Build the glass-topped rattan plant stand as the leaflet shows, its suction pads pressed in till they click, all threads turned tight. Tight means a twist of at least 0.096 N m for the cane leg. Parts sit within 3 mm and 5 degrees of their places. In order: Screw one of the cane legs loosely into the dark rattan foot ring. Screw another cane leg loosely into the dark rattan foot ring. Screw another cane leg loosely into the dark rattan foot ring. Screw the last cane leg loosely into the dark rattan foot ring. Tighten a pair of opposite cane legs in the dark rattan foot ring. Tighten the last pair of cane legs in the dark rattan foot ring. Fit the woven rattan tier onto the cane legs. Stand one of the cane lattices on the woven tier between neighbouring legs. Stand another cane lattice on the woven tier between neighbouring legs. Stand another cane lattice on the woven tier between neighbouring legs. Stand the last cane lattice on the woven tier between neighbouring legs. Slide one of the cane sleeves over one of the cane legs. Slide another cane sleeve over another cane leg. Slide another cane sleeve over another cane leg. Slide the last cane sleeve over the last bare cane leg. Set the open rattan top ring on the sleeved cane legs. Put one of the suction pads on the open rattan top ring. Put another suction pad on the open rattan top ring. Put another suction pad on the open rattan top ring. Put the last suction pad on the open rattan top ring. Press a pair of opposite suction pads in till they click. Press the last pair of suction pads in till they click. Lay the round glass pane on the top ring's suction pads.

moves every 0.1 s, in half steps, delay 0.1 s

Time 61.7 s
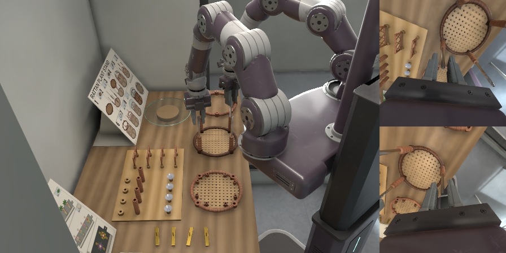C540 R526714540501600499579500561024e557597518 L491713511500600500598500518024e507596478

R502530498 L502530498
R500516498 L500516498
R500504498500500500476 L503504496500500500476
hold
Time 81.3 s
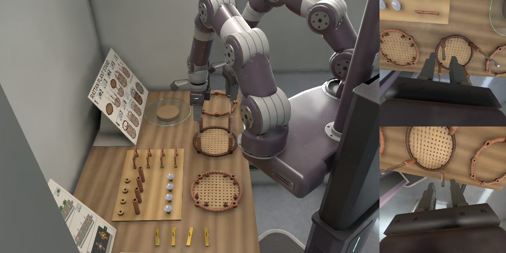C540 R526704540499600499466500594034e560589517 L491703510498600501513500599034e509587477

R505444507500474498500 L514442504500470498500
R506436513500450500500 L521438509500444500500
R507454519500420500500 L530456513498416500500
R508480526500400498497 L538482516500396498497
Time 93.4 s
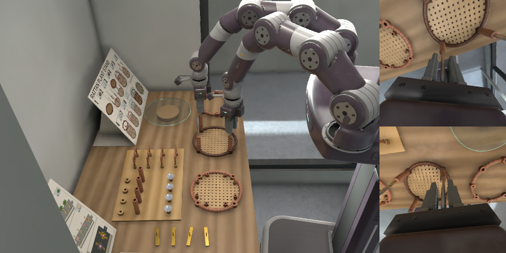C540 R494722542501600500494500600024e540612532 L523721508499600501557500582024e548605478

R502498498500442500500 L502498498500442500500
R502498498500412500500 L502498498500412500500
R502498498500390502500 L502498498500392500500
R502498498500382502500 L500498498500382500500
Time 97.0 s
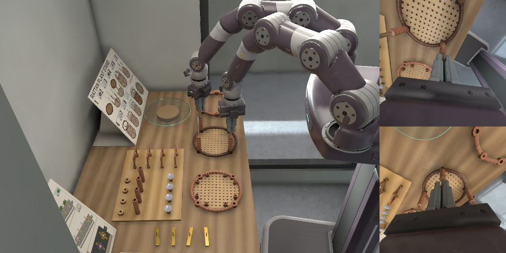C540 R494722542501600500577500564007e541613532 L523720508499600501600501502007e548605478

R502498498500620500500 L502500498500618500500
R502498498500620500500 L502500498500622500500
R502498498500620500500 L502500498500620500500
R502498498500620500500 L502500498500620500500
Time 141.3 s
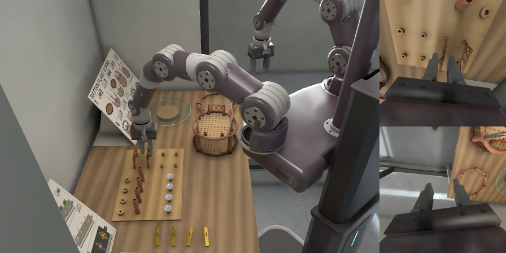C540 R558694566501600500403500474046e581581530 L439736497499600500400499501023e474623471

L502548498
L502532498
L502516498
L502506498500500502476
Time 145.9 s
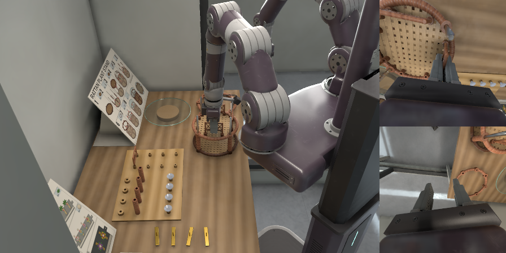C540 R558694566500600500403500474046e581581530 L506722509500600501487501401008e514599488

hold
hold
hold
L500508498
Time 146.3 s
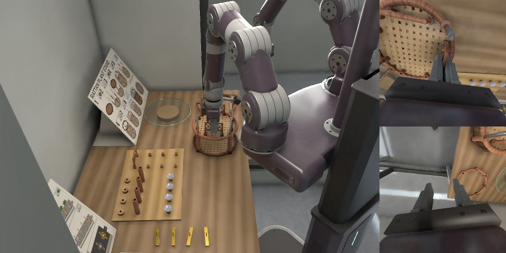C540 R558694566500600500403500474046e581581530 L506722509500600501487501401008e514599488

L500516498
L500512498
L500504498500500500515
hold
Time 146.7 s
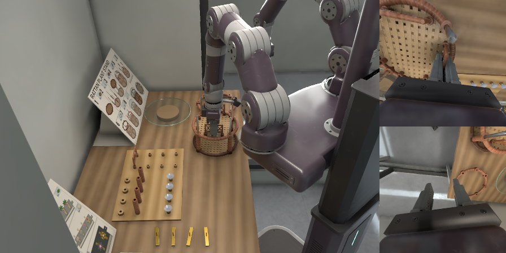C540 R558694566500600500403500474046e581581530 L506725509500600501487501401008e514601489

hold
hold
L500496498
L500484498
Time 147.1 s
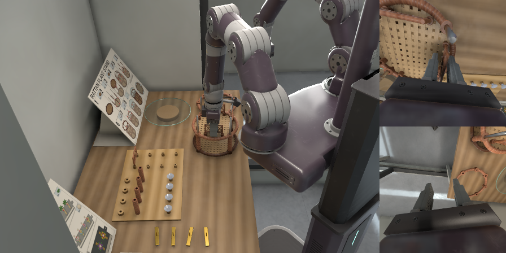C540 R558694566500600500403500474046e581581530 L506724509500600501487501401023e514601489

L500466498
L501438496
L496416497500502500500
L486404496500508500500
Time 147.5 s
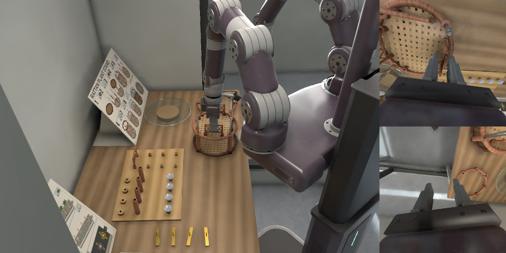C540 R558694566501600499403500474046e581581530 L506713509500600501487501401023e515591484

L471406493500516500500
L441430487498530500500
L412460482498546500500
L388494480498556500500
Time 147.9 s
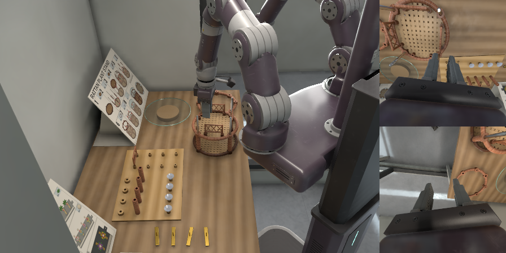C540 R558694566500600500403500474046e581581530 L498699508500600501472501404023e514582476

L374518478498564502500
L370530476500566502500
L370532476500568502500
L372532476500566502500
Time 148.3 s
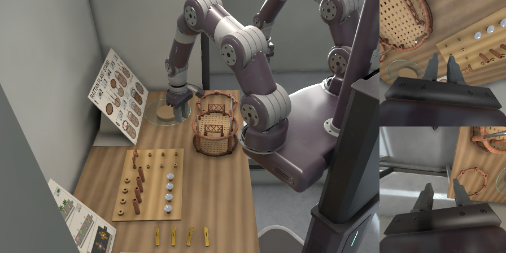C540 R558694566500600500403500474046e581581530 L472703504500600501433501426023e499587473

L372532476500566502500
L370532476499566504500
L370536476499566504500
L382550477500562502500
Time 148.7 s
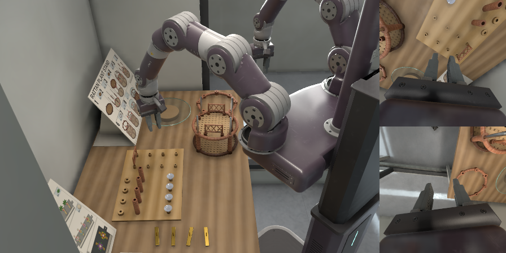C540 R558694566500600500403500474046e581581530 L445709500500600500406500465023e484599471

L400564480502554502500
L428580485502538502500
L455586489501524504500
L479572495
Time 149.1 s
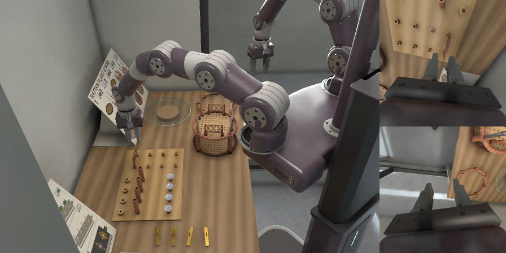C540 R557694566500600500403500474046e581581530 L426726497501600500400501499023e471623468

L492548497
L500524498
hold
hold
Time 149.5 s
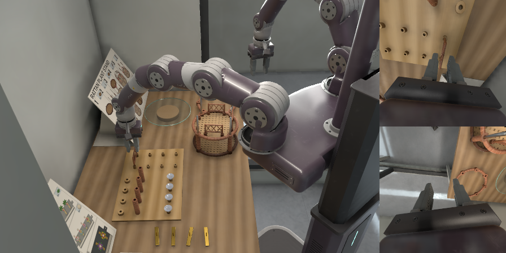C540 R558694566501600500403500474046e581581530 L425732496499600500400499500023e470630468

L502498500500502500500
hold
hold
hold
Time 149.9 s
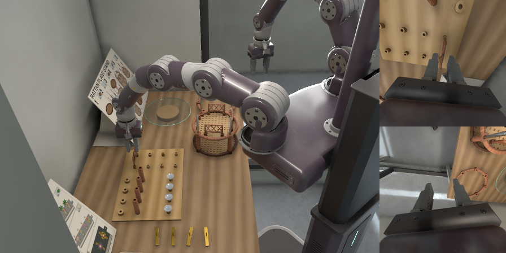C540 R558694566501600500403500474046e581581530 L425732497499600500400499501023e470630468

hold
L502512498
L500530498
L500546498
L502552498500500502500
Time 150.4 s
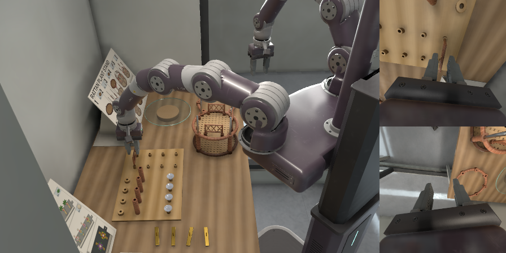C540 R558694566501600500403500474046e581581530 L425737497500600500400500501023e470633468

L504546499
L502532498
L502516498
L502504498502500502476
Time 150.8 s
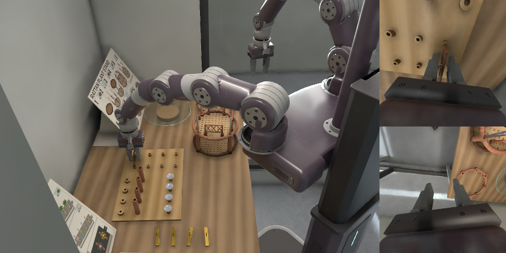C540 R558694566501600500403500474046e581581530 L425746496499600500400499501023e470644468

hold
L502496500500500500500
hold
L502496500
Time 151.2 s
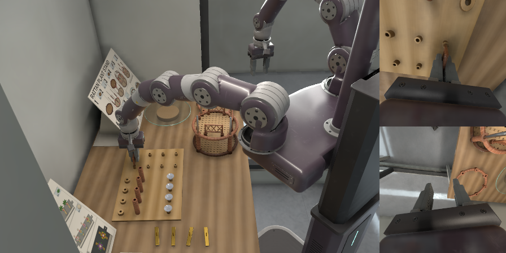C540 R558694566501600500403500474046e581581530 L425746497499600500400499501008e470643468

L500482498
L504464501
L517440507
L538426518500502500500
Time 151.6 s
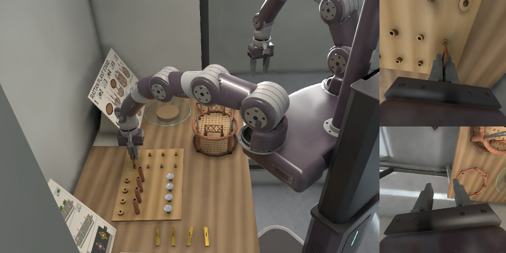C540 R557694566501600500403501474046e581581530 L426740497498600500400498501008e470636469

L570430533500504498500
L600444548498506498500
L615456554498506498500
L621460557498506498500
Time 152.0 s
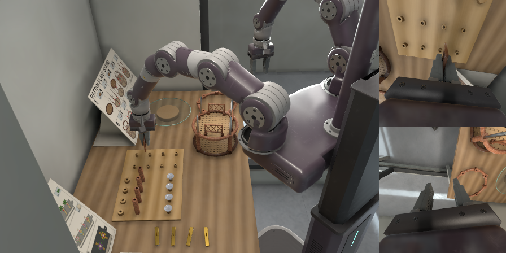C540 R558694566501600500403501474046e581581530 L443728506498600500400498504008e479618476

L623462558500506498500
L621462557500506498500
L621462557500506498500
L621462557500508498500
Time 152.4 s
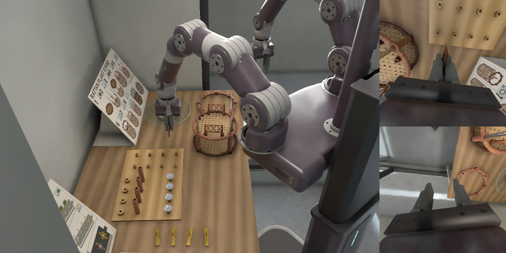C540 R558694566501600500403500474046e581581530 L465721516498600500400498508008e490609482

L613464554
L600470548501506496500
L575476536
L549484522
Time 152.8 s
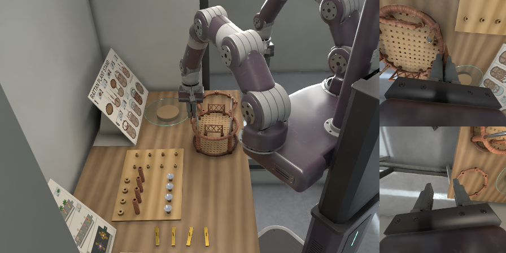C540 R558694566501600500403500474046e581581530 L487714527498600501401498512008e505602488

L523492510
hold
L502500498500502500500
hold
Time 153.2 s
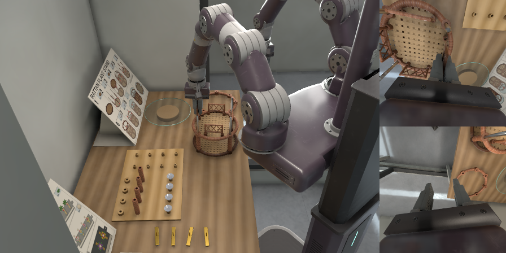C540 R558694566500600500403500474046e581581530 L491713529499600501401499513008e509601489

hold
L501510496
L499524496498500500500
L499532496
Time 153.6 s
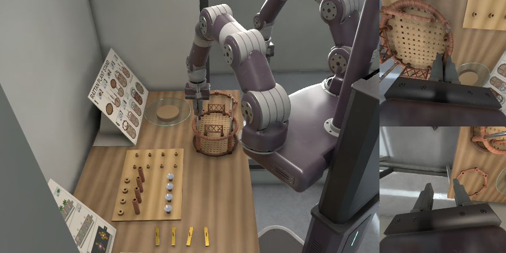C540 R558694566500600500403500474046e581581530 L491716529499600500401499513008e508603490

L501530496
L500526498
L500520498
L500512498
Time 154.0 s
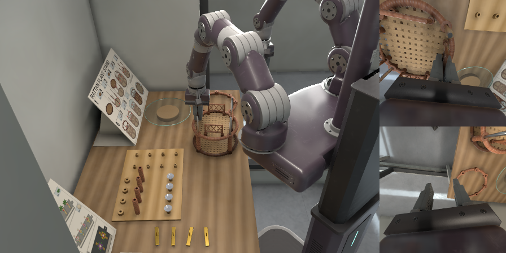C540 R558694566500600500403500474046e581581530 L491721529499600500401499513008e508607492

hold
hold
hold
R512494490 L500506498
R527486480500498500494 L500514498
